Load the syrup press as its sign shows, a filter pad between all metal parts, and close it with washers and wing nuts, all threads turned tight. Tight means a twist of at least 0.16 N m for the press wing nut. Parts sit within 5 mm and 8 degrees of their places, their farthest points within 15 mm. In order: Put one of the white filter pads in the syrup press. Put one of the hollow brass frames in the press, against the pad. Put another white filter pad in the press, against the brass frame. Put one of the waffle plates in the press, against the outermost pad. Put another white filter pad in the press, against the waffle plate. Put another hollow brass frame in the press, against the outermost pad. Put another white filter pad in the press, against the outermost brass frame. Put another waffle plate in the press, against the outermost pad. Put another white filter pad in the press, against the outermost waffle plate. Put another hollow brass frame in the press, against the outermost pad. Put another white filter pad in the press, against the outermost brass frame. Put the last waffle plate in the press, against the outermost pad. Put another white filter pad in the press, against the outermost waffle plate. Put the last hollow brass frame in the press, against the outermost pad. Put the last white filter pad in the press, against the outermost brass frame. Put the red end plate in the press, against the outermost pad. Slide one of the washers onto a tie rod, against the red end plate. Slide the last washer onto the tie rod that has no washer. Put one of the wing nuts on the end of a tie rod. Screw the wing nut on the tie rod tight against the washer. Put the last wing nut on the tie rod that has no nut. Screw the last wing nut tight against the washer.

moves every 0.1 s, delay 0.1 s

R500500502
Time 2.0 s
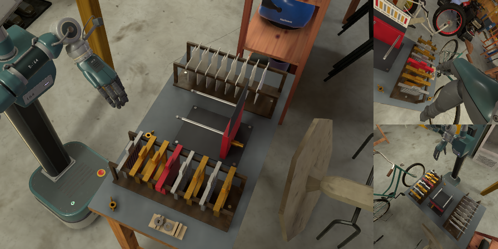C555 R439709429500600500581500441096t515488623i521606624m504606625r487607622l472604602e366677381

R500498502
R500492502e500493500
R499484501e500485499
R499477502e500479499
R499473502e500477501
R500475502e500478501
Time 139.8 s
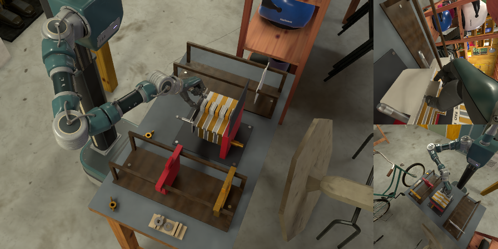C555 R512762460553582477541499591023t516520625i515571626m507543571r490540563l479539557e413716398

R500505502
R499503502
hold
hold
hold
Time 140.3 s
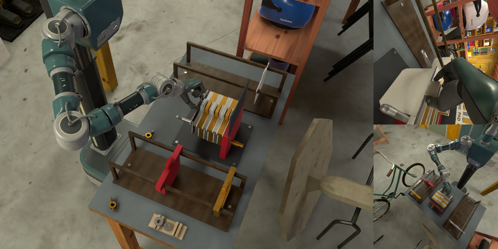C555 R512764460553582477541499591023t516520625i515571626m507543571r490540563l479539557e413717398

Rt500501500i500498500
Rt500499500i500499500
Ri500501500
Rt500498500i500502500
Rt500498500i500503500
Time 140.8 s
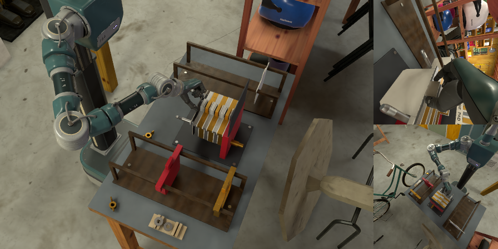C555 R512764460553582477541499591025t516518625i515572626m507543570r490540563l479539557e413717398

Rt500497500i500504500
Rt500494500i500508500m500500502r500500502l500500502
Rt500496500i500506500m500500503
Rr500500502
Rl500500501
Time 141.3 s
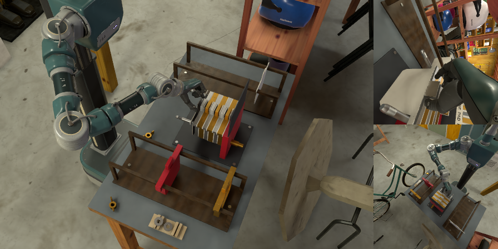C555 R512764460553582477541499591034t515513625i515580626m507543573r490540565l479539558e413717398

R498497502m500500501r500500501l500500501e500494499
R496492503
R493482503
R488471502
R490471489
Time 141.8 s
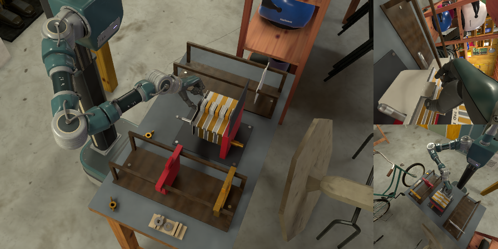C555 R510759460553582477541499591034t515512625i515581626m507543574r490540566l478539559e413715397

R497482469
R504494453
R506498448500501500500
R507500448
R507500449
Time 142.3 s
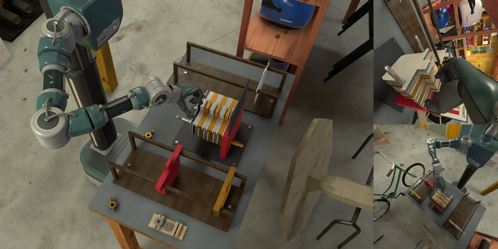C555 R509752440553582477541499591034t515512625i515581626m507543574r490540566l478539559e402708395

R507500449
R506500449
R507500449
R509502449
R513503450e512502501
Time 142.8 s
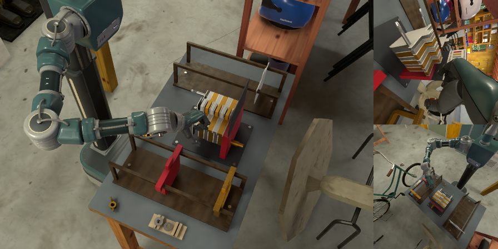C555 R512752413553582478541498591034t515512625i515581626m507543574r490540566l478539559e398710394

R517504452e518505503
R523504454e529506505
R527508456
R528510459
R525515464498501500500
